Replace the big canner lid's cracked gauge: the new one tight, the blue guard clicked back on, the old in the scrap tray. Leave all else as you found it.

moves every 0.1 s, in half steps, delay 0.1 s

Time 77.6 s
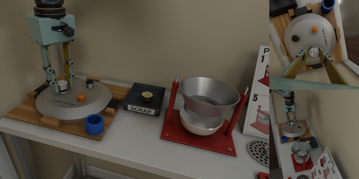C530 R440588407500600500436500423046e503439332

hold
hold
R500500500500494502500
R500500500500466502500
R500498500500436500500
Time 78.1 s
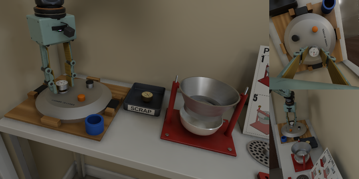C530 R440588407500600500444500417058e504438332

R498500500500420500500
R500500500500416500500
R500500500500416500500
R500500500500418500500
R500500500500418500500
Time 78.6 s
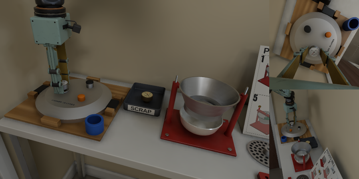C530 R440588407500600500514500401058e503438332

R500500500500416500500
R500500500500418500460
R500500500500444500460
R500500500500478500460
R500500500500496500490
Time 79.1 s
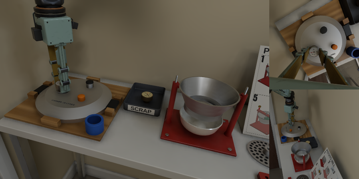C530 R440588407500600500565500424045e503438332

R500500500500504500490
R500500500500528500490
R500500500500560500500
R500500500500578500500
R500500500500582500500
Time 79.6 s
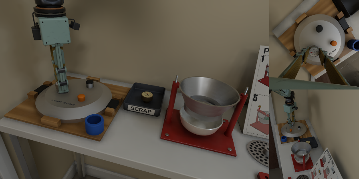C530 R440588407500600500534500406044e503438332

R500500500500584500500
R500500500500584500500
R500500500500582500500
R500500500500582500500
R500500500500584500500
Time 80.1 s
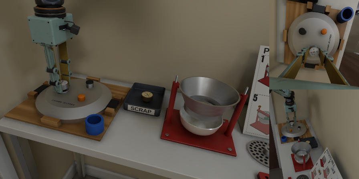C530 R440588407500600500461500408044e503438332

R500500500500564500500
R500500498500536500490
R500500500500512500490
R500500500500504500490
hold
hold
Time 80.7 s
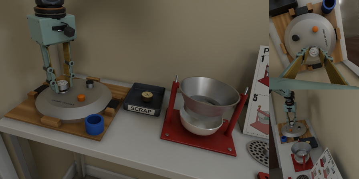C530 R440588407500600500438500422045e503438332

hold
R500500500500504500531
hold
hold
hold
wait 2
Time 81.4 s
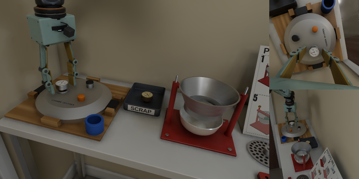C530 R440588407500600500436500423076e503438332

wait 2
R500482500
R500462498500498500509
R506442491501488502500
R514442483505472503500
R528462469511450505500
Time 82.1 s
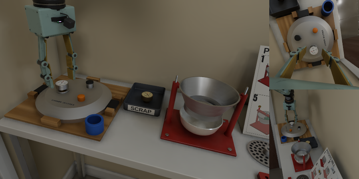C530 R441579406498600502444501417085e507430328

R537484457515432506500
R542502452517422506500
R544504453519420504500
R544506453520422501500
R542506452521424499500
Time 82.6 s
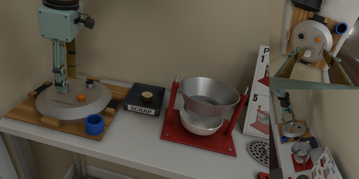C530 R452578394488598515507516402085e515411318

R539506454521428497500
R539506456524430495500
R539506458524432493500
R536504459523436491500
R536506461523438489500
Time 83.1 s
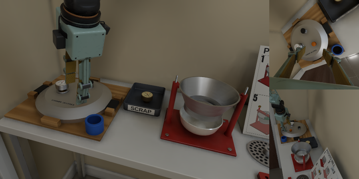C530 R462579383478594527563535431085e522401311

R531506462523444489500
R530506466523448491500
R528504467521452488500
R528506467524452487500
R531504464526448485500
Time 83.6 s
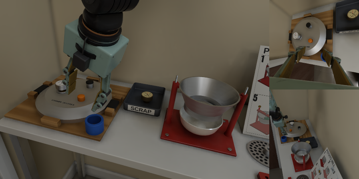C530 R470581374471589535589538476085e524397308

R535504463530446486500
R536506459533444483500
R537510455536440479500
R539508456538438478500
R541508454540438476500
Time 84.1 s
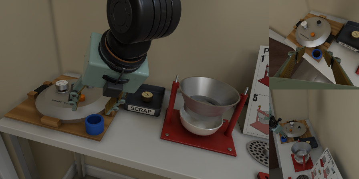C530 R479582363463582544591522536085e525397308

R536506461536448478500
R527504471529462482500
R514504485515478489500
R506504493505492495500
hold
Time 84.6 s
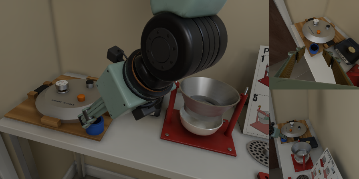C530 R485583356459576550577500564085e523400311

hold
hold
hold
hold
R494512509500500500491
R486528517
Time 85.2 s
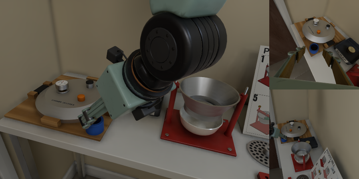C530 R485583357459577550577500564084e522401311

R477546530
R474552533
R476548531
R480538524
R486522515
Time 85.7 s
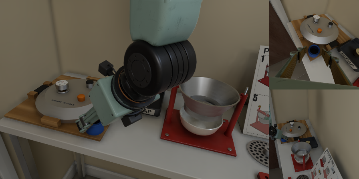C530 R479595364459577549577500564076e516412319

R491516510
R497508505
hold
R500500500
R500498500500500500460
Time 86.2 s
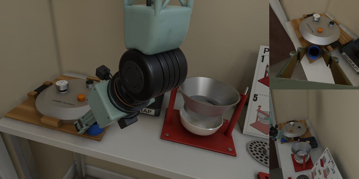C530 R478597366459577550577500564076e515414321

R500500500500500500460
R500500500500500500460
R500500500500500500460
R500500500500500500490
R500500500500500500490
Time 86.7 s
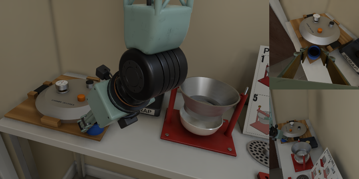C530 R478597366459577550577500564055e515414321

R500500500500500500490
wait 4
R500486500
R500468500
R500440500
R495420505
R483418519
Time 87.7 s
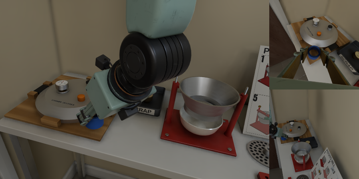C530 R478586366459576550577500564055e520404314

R467430536
R448454558
R434470573
R425482585
R423486587501498502500
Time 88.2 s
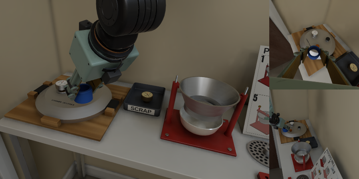C530 R464575381460578549577500564055e523398309

R423486585
R423488585
R426488579
R434488571
R453492553
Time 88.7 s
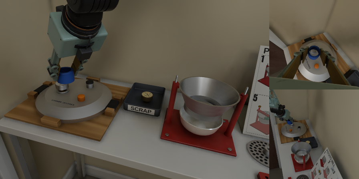C530 R445572402460578548577500564055e519405314

R470494534
R486498515
hold
hold
hold
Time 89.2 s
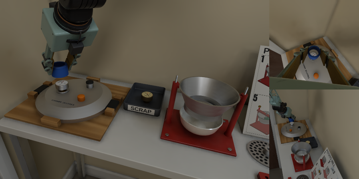C530 R441571406459577549577500564055e517407315

hold
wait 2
R500514502
R500530502
R500544502
R500546500
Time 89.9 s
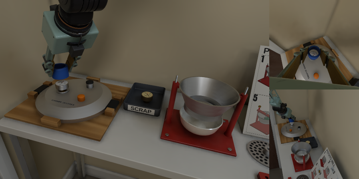C530 R441575407459577549577500564055e516411318

R500542500
R498538500
R500532498
R500532500
R500528500
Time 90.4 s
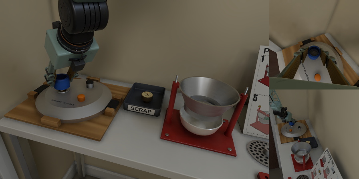C530 R440585407459577549577500564055e512417322

R500524500
R500520500
R500522500
R500526500
R500530500
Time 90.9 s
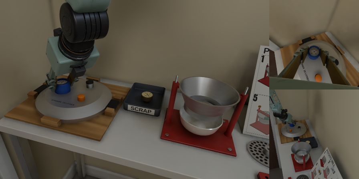C530 R441588407458576550577500564055e511420323

hold
hold
R500520502
R500512500
R500504500
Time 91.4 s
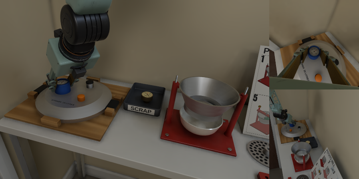C530 R441588407458576550577500564055e511419323

R498496500
hold
R500494500
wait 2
R500496500500500500529
hold
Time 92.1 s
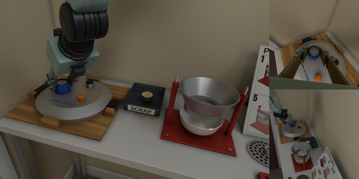C530 R441588407459577549577500564055e511419323

hold
hold
hold
hold
R503494497
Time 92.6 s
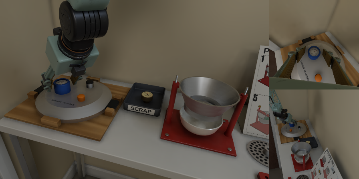C530 R441588407459577549577500564085e511419322

R506482491
R515462481
R523442470
R531426464
R534420461
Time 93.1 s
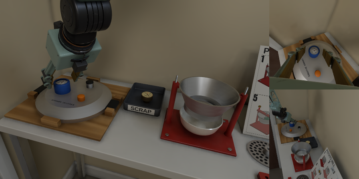C530 R444578402458576549577500564085e517408316

R533420463
R531420462
R528434467
R520454476
R511474488
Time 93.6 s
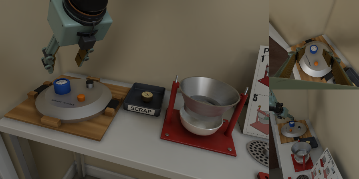C530 R452559393458576550577500564085e527393304

hold
hold
hold
hold
hold
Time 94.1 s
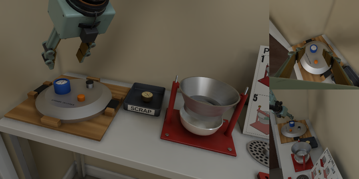C530 R453557392459577549577500564085e528392303

hold
hold
hold
hold
hold
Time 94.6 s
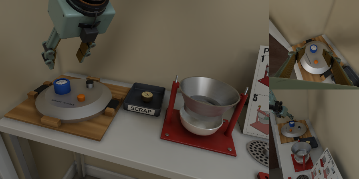C530 R453557392459577549577500564085e528392303

hold
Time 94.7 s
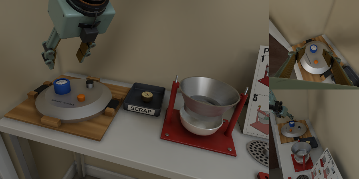C530 R453557392459577549577500564085e528392303

hold
hold
hold
hold
hold
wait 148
done
